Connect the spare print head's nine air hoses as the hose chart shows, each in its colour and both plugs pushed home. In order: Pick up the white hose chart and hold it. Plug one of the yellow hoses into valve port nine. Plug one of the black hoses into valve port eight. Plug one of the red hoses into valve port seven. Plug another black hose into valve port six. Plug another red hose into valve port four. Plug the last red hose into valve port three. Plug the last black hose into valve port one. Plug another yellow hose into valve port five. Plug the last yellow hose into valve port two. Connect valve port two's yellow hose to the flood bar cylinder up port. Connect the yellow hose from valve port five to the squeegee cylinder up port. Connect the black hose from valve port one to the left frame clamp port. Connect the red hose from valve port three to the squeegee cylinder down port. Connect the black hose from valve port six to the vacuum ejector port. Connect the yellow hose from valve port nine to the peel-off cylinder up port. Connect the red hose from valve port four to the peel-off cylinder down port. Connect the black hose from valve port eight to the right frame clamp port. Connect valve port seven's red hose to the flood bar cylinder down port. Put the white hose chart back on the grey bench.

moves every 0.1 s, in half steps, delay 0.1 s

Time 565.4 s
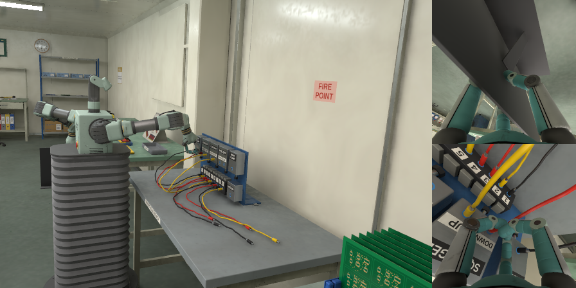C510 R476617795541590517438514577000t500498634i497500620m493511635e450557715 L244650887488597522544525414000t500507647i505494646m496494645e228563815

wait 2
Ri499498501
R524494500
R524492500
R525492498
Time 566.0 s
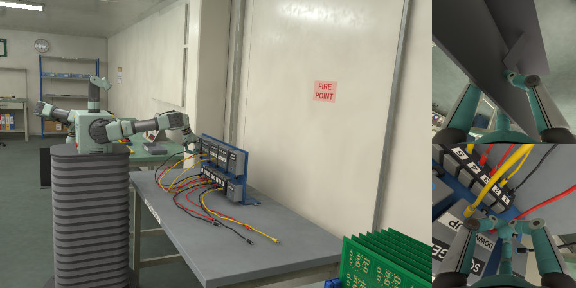C510 R476617795541590517438514577000t500498634i496500619m493511636e450557715 L244650887488597522544525414000t500507647i505494646m496494645e229563815

R526496497t500519481
R526500497
R525502498
R522502501
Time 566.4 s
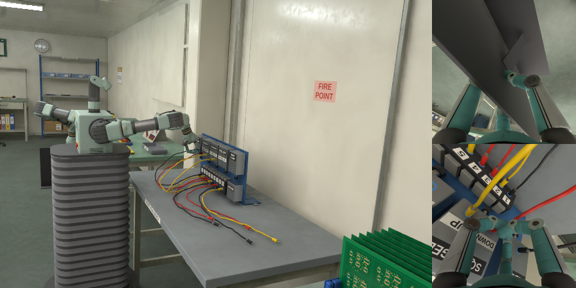C510 R476617794541590517438514577000t500499634i495499619m493512635e451557714 L244650888488597522544525414000t500507647i505494646m496494645e229563815

R520502505m529475469
R518502508
R518500508
R518496508
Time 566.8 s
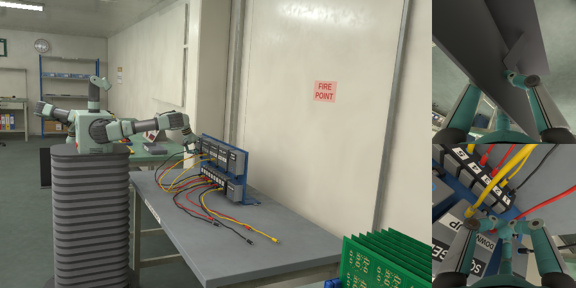C510 R476617794541590517438514578000t500499634i495499619m493512635e451558715 L244650887488597522544525414000t500507647i505494646m496494645e229563815

R518494508
R518492508
R520490505
R521492503
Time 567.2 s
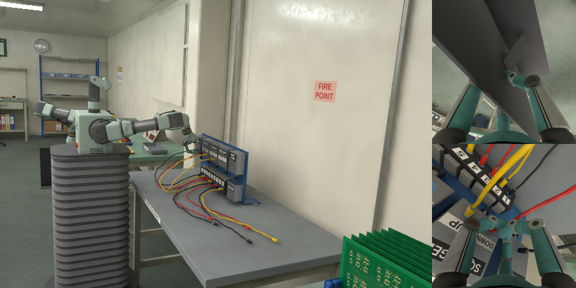C510 R476617795541590517438514578000t500499634i495499619m493512636e450557715 L244650887488597522544525414000t500507647i505494646m496494645e229563815

R522496501
R522498501
hold
hold
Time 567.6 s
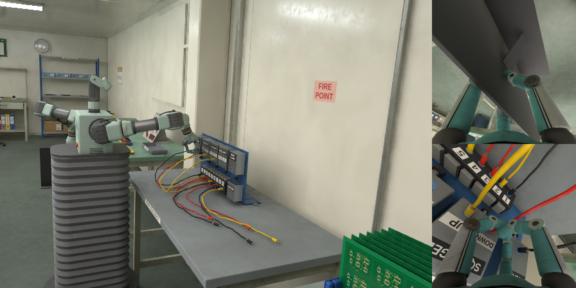C510 R476617795541590517438514577000t500499634i495499619m493512636e450557715 L244650887488597522544525414000t500507647i505494646m496494645e229563815

R512496499t500516484i502499503m528479473
R504496495t500503492i510504508m515487486
Rt500488498i519509512m498497495
R504496495t500482500i521511513m491502497
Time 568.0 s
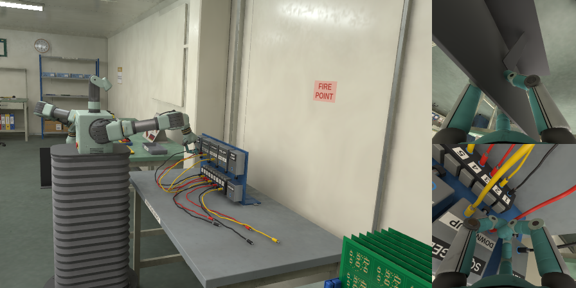C510 R476617795541590517438514578000t500498634i496499620m493511636e450557715 L244650888488597522544525414000t500507647i505494646m496494645e229563815

R504496495t500482501i523513515m488502498
Rt500489499i520511511m489502500
Rt500498498i515508506m495499500
Rt500502499i513507505
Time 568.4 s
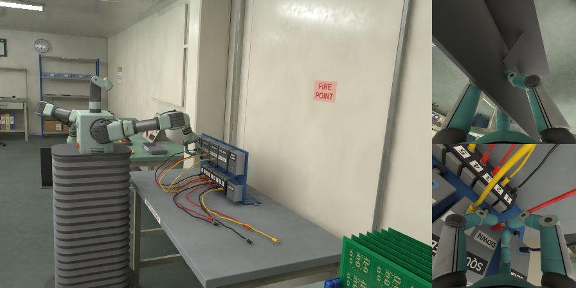C510 R477617795542589517439514578024t500478633i515509631m483512632e450556714 L245650888488597522544525414000t500507647i505494646m496494645e229563815

Ri511506505m500498501
hold
Ri508504505
hold
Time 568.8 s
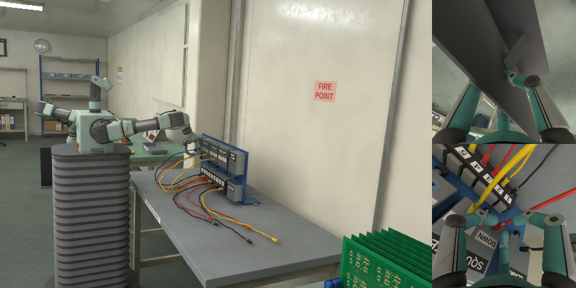C510 R477616795542589517439514578026t500480632i520512633m482510633e450556714 L245650888488597522544525414000t500507647i505494646m496494645e229563815

Ri505503504
hold
Ri503502503
hold
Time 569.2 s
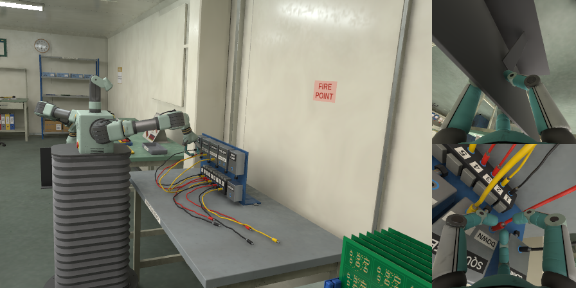C510 R477616795542589517439514578027t500480632i521512634m482510633e450556714 L245650888488597522544525414000t500507647i505494646m496494645e228563815

Ri501501502
Ri500500502
Ri500500501
Ri499500501
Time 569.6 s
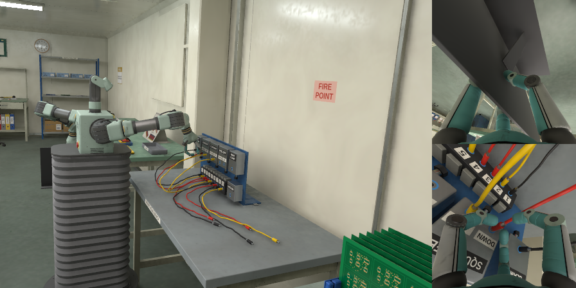C510 R477616795542589517439514578027t500480632i521512634m483510633e450556714 L245650888488597522544525414000t500507647i505494646m496494645e228563815

R499502497502502501500
R497504496505508503500i499500501
R495506497509514504500i498500500
R492508498511520505500
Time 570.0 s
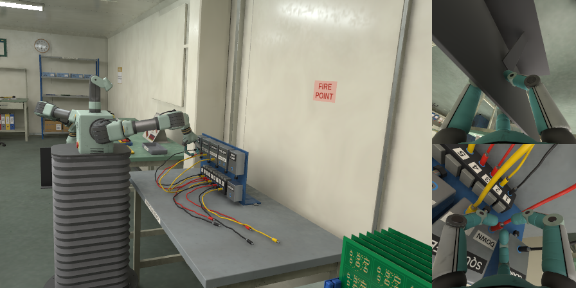C510 R476617795541589517440513579025t500480632i519511634m483510633e450556714 L245650888488597522544525414000t500507647i505494646m496494645e228563815

R490510498512524508500
R489510499514526509500
R489510499513522506500
R490508498511518505500
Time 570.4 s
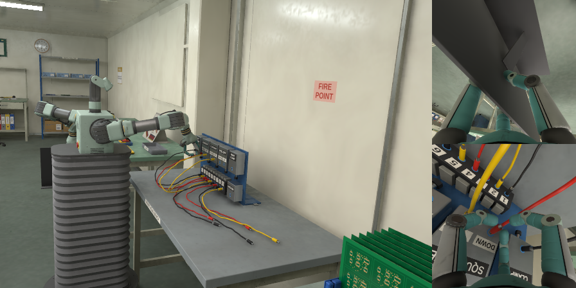C510 R475618795540590518452504588023t500480633i516509632m482510633e451557714 L245650888488597522544525414000t500507647i505494646m496494645e229563815

R493504497507512503500i502503502
Ri503504502
Ri504504503
Rt500501500i502502503m502499500
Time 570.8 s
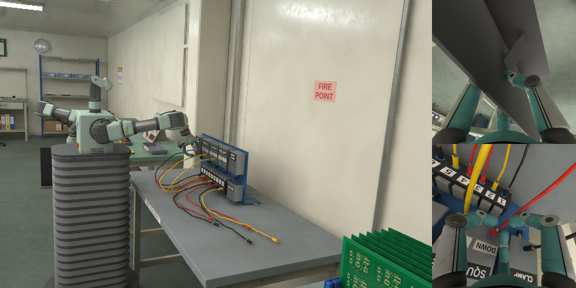C510 R474619795539590519458500591022t500480632i515509631m482510633e451557714 L245650888488597522544525414000t500507647i505494646m496494645e229563815

Rt500505500i498498502m505497500
Ri497498501
Rt500505500i497498501m505497500
Rt500504500i496499501m505497500
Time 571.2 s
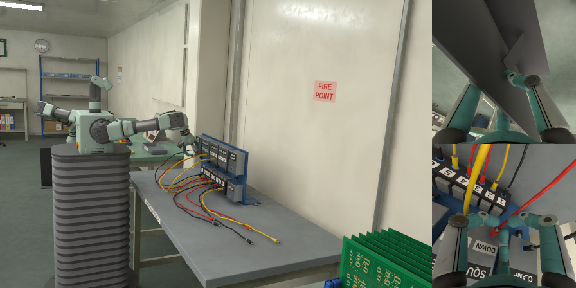C510 R473619795539590519458499591015t500484632i513507632m486508633e451557714 L245650888488597522544525414000t500507647i505494646m496494645e229563815

Rt500504500i499500501m505497500
Rt500504500i501502500m505497499
Rt500504500m505497499
Rt500505500i500502500m506497499
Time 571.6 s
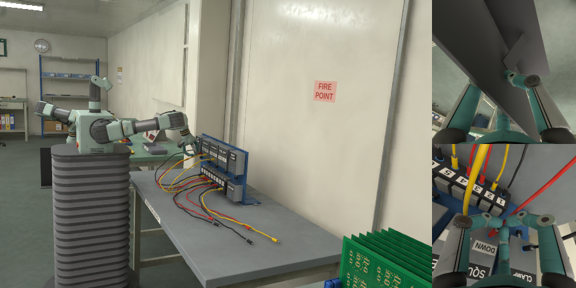C510 R473619795539590519458499591007t500490632i513505632m491505634e451557714 L245650888488597522544525414000t500507647i505494646m496494645e228563815

R502500496t500505500m501500499
Rt500503500i500502501
Rt500506495i493497496m510494492
Rt500511490i484492489m519488484
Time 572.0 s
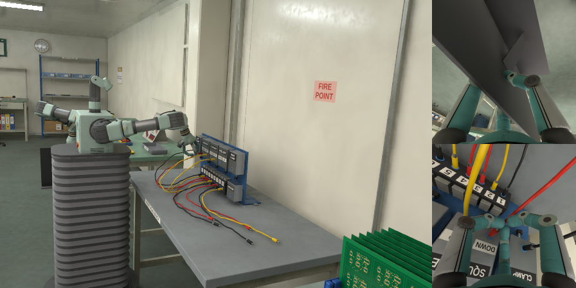C510 R473619795539590519458499591007t500493634i514507632m491507635e451557714 L245650888488597522544525414000t500507647i505494646m496494645e229563815

Rt500517485i477488481m525484474
Rt500517485m526484473
Rt500517486i485490486m525484474
hold
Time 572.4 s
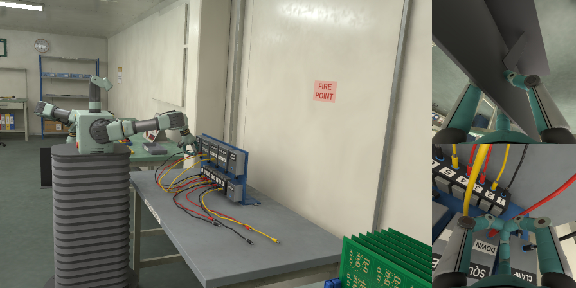C510 R473619795540590519458500591000t500494632i504505628m492507634e451557714 L245650888488597522544525414000t500507647i505494646m496494645e229563815

R500498496i487490486m525483474
R500494496t500517486
R502490496
R503488495m526483474
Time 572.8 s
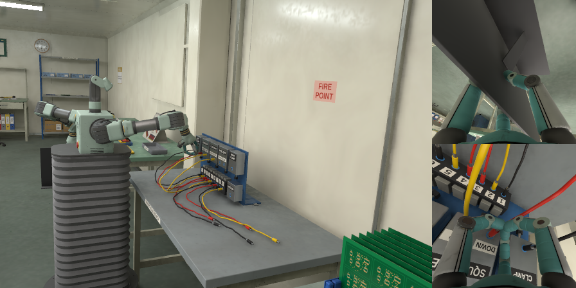C510 R473619795539590519458500591000t500494632i503505628m492507634e451557714 L245650888488597522544525414000t500507647i505494646m496494645e229563815

R503488495
Rm526483473
Rt500518486i486489485
R502494496
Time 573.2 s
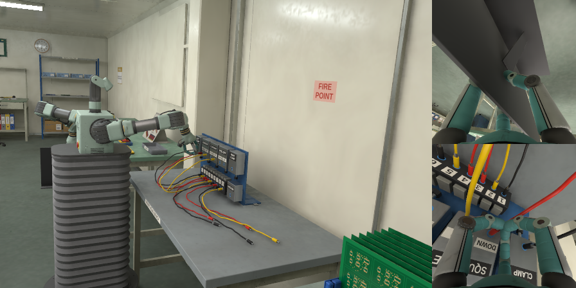C510 R473618795539590519457500590000t500494632i504505629m492507634e450556713 L245650888488597522544525414000t500507647i505494646m496494645e228563815

Rt500518485
Ri485489484m527482472
hold
R503496495
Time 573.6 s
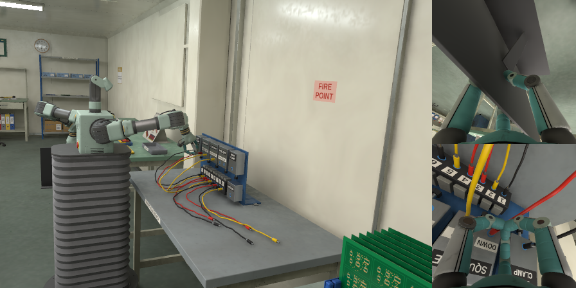C510 R473618795539590519458500591000t500494632i504505629m492508635e450556713 L245650888488597522544525414000t500507647i505494646m496494645e228563815

R503496493
R507496494
R511496496
R514496498
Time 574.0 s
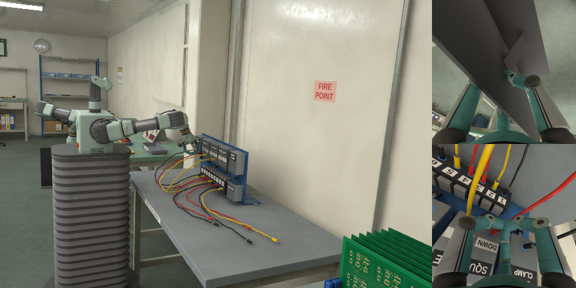C510 R474618795539590519457500590000t500494632i504505629m492508635e451556713 L245650888488597522544525414000t500507647i505494646m496494645e228563815

R515496500
R517496501i485489483
R520496500
R522496501
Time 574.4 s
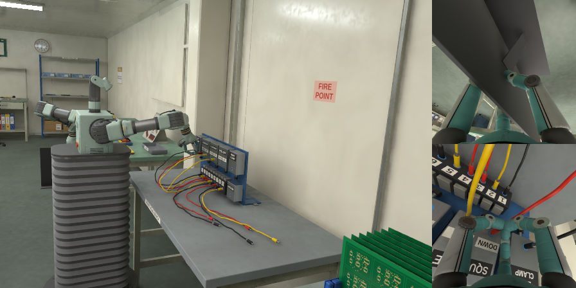C510 R474617795539590519457499590000t500494632i504505629m492508635e451556714 L245650888488597522544525414000t500507647i505494646m496494645e228563815

R524496500
R528496502
R528496502
hold
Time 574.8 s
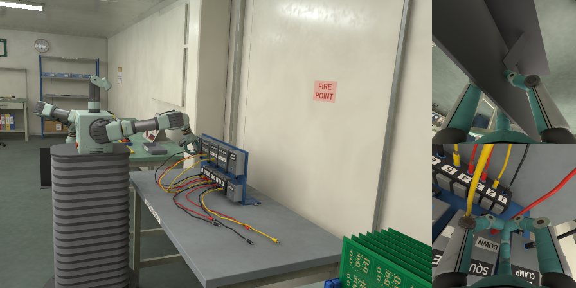C510 R475617796538590519457499590000t500494632i504505630m492508635e450557714 L244650888488597522544525414000t500507647i505494646m496494645e228563815

hold
hold
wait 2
R523494502
R522492504
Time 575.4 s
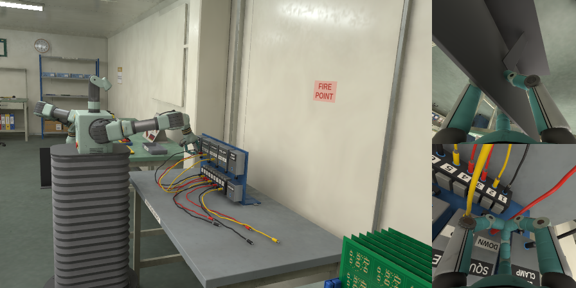C510 R475617796538590519457499590000t500494632i504505630m492508635e450557714 L244650887488597522544525414000t500507647i505494646m496494645e228563815

R523492502
R525492498t500517486i486489484m526482473
R527494495t500518485i485489483
R526496492m527481472
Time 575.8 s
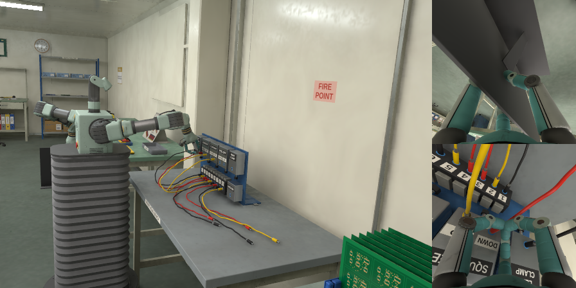C510 R475617796538590519457499590000t500494632i504505630m492508635e450557715 L244650887488597522544525414000t500507647i505494646m496494645e229563815

R526500492t500516487i487490486m525482476
R525504494t500515488i488491487m524483477
R520506496
R518508500i488490486
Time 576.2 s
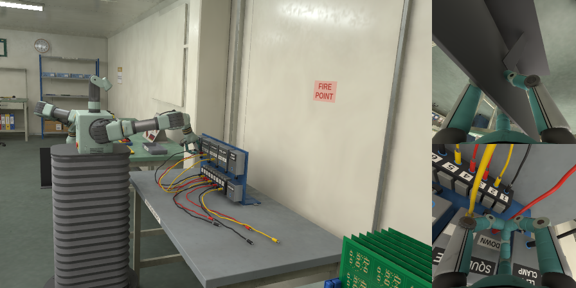C510 R476617795539590519457499590000t500495632i504505630m492508635e451557714 L244650888488597522544525414000t500507647i505494646m496494645e229563815

R517508501t500516487i487490486m525482476
R515506505i487490485m525482475
R515502505t500517486i486489484m526482474
R515498505m526481473
